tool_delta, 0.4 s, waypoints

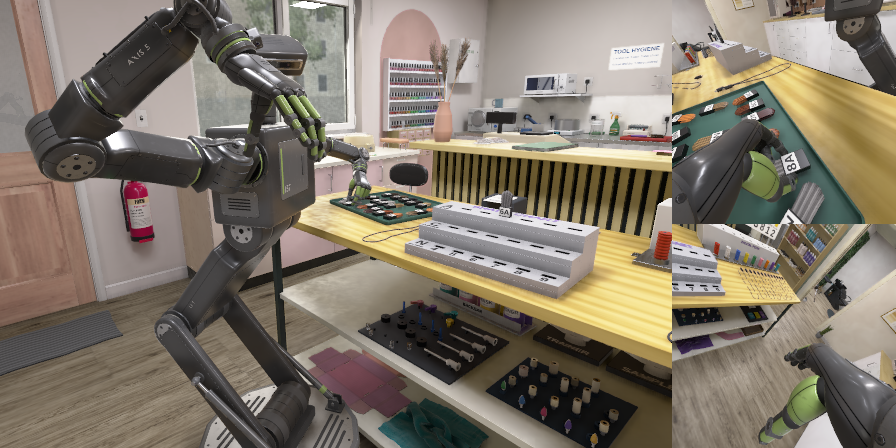R -81 69 631, 0 100 0, 94 0 -35, 96, tips 15 -12 123, 21 106 124, 4 106 125, -13 107 122, -28 104 102. L 54 401 1695, -39 91 -17, -40 1 92, 15, tips 15 -25 124, 15 -67 125, 6 -44 70, -10 -40 62, -21 -40 56. Base. Camera 421, -1 28 96, 100 2 0

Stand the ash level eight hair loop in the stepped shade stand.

R500500500500500500500 L506487476500500500486t500494499i501506499m500500495r500500496l500500497 B500500500
